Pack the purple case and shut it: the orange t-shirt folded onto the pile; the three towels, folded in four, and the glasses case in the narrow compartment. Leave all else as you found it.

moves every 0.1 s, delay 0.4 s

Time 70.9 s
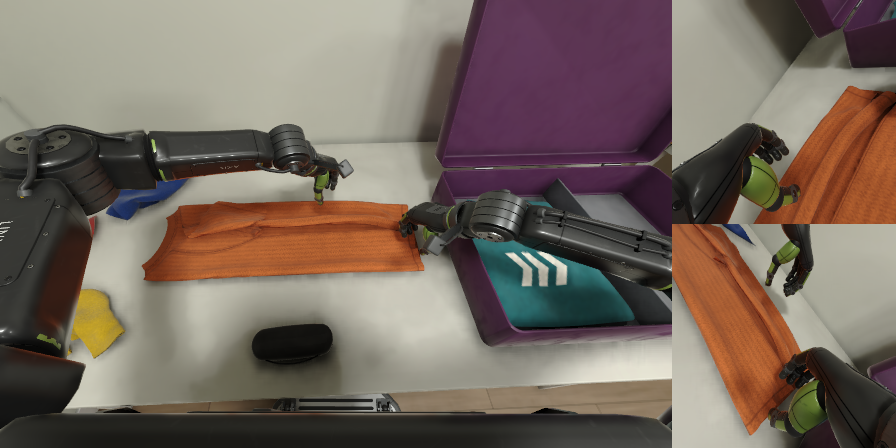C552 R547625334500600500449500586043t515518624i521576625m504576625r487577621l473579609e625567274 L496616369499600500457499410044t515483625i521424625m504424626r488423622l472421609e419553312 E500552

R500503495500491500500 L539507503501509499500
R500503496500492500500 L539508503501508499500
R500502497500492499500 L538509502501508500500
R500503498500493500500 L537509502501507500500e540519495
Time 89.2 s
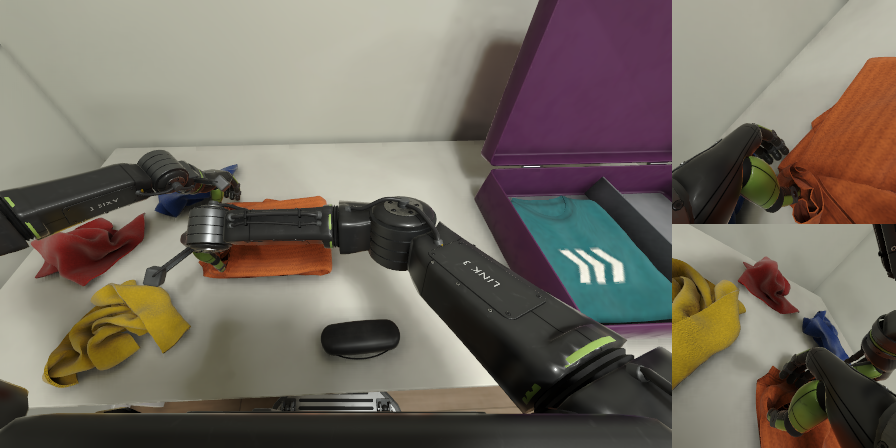C552 R429631324500600500420500560044t515517624i521577625m504576625r487577621l473579609e526576307 L429629370500600500479500402044t515483624i521424625m504424625r488423621l473421609e384560284 E500552

L500497499
R500498499 L500498499
hold
L500499499
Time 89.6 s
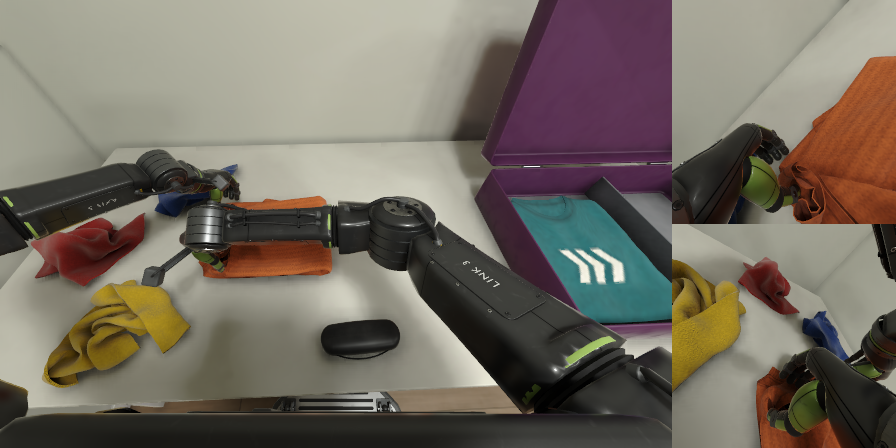C552 R429630324500600500420500560044t515517624i521577625m504576625r487577621l473579609e526576306 L428628370500600500479500402044t515483624i521424625m504424625r488423621l473421609e384560284 E500552

hold
hold
L501498499
hold
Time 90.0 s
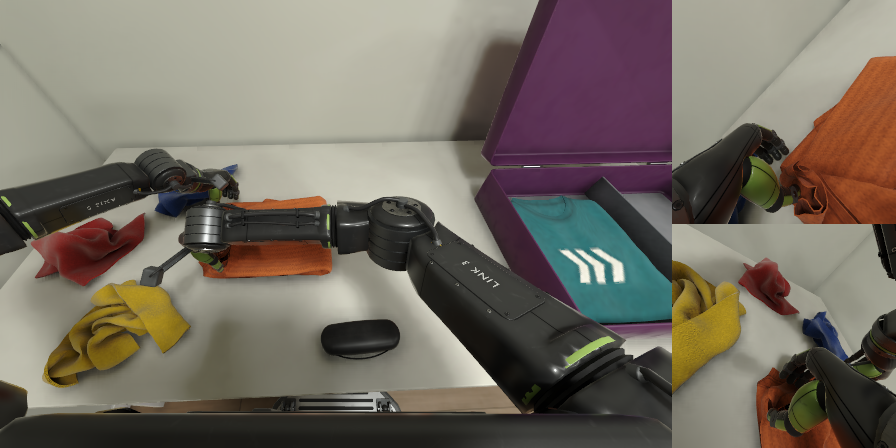C552 R429630324500600500420500560044t515517624i521577625m504576625r487577621l473579609e525576306 L428628370500600500479500402044t515483624i521424625m504424625r488423621l473421609e384560284 E500552

hold
R495495497 L494495500
R489491496 L487491500
R490484494 L482485499501500500500
R497478493 L482479497
R509470492 L485470494
R519466492 L488464490
